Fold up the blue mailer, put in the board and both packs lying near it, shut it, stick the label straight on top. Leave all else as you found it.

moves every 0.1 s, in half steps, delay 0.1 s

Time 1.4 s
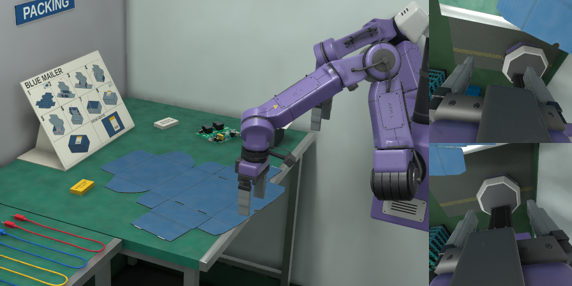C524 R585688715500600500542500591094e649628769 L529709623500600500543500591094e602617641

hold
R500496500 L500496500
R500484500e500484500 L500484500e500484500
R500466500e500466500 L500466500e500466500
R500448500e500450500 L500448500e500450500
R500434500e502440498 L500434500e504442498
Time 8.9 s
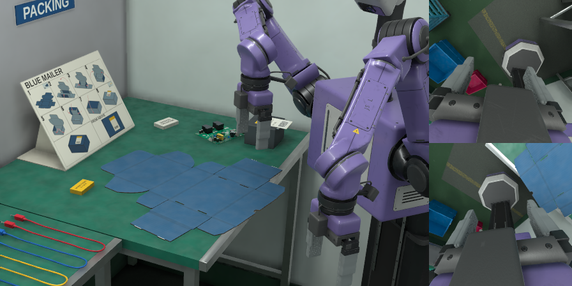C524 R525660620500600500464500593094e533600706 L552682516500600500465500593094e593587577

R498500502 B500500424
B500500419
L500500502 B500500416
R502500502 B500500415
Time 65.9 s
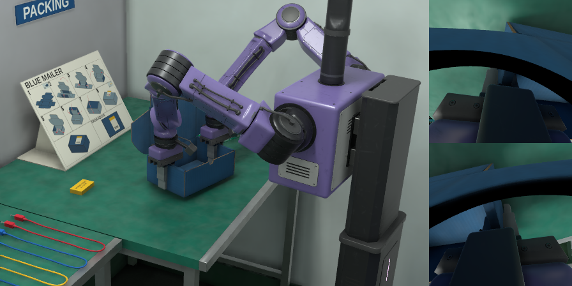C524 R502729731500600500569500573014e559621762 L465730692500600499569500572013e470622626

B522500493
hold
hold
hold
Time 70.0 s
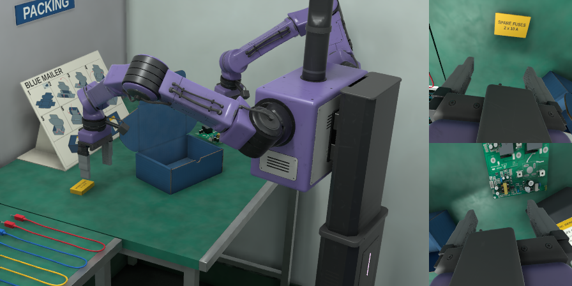C524 R513714783488599512572500569094e593621781 L417716680501600499542500591094e461627621

R466528637511502509500e482544520
R476522600e484534514
R487512557506502505500e491522509
R495504524 L500498502500500500500
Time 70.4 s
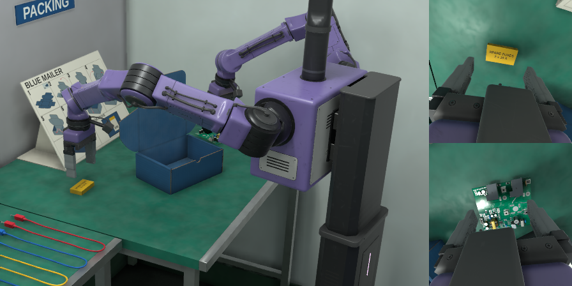C524 R508719803484597517573500568094e590626783 L409719686500600500537500593094e460632627

hold
hold
hold
R500524500 L502532502
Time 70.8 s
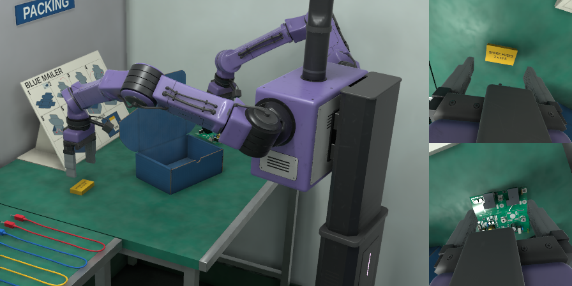C524 R508719804484597518573500568094e590627784 L409719686501600500537500593094e460633628

R500546502 L502560502500502500500
R500562502 L502580500
R498562502 L500578500
R498552500 L500562500
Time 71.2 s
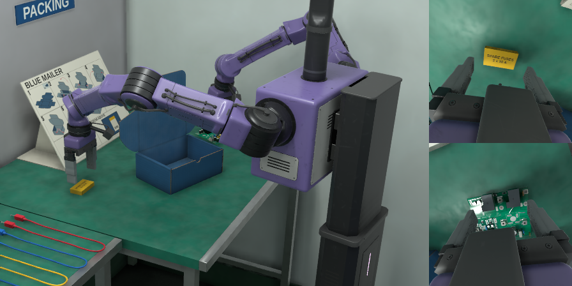C524 R508725805484597518574500568094e587629784 L409727687501600499538500592094e459638630

R500540500 L502544500
Re493516505 L502526500
R500512500
hold
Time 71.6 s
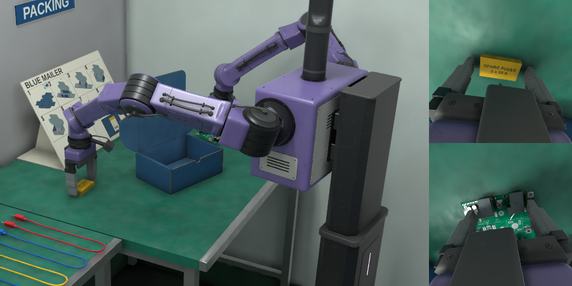C524 R507732805484597518573500568094e585632785 L409734687501600500538500592094e459640631

R500502500500500500483 L500502500500500500473
hold
hold
R500504500
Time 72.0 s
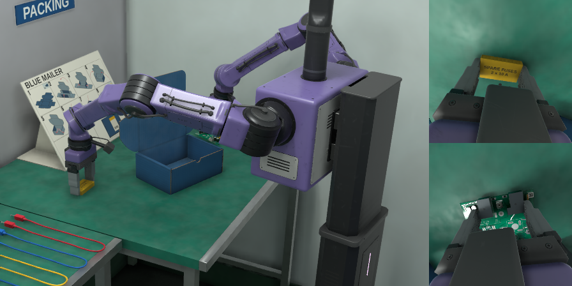C524 R507732805484597518574500568082e585632785 L409734687501600500538500592069e459641632

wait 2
R500466500 L500466498500502500500e502482484
R499430494 L507432495e503462472
R492394479 L529414477502508500500
R493382455500498500500 L559418456500514500500
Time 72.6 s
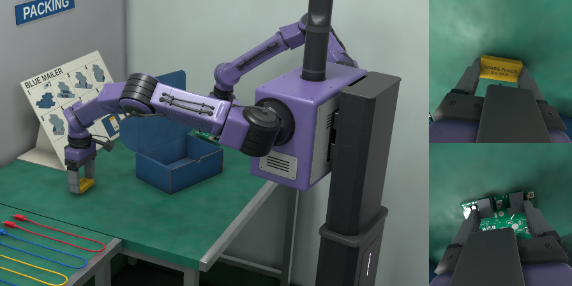C524 R507726805484597518573500568082e588628784 L409729687501600500539500592069e459636628

R500394428 L587436440500520500500
R513414407e533448478 L604448435500524500500
R533440391e542454481 L617456441500526500500
R550458383500498500500e548460481 L628458454500528498500e534444411
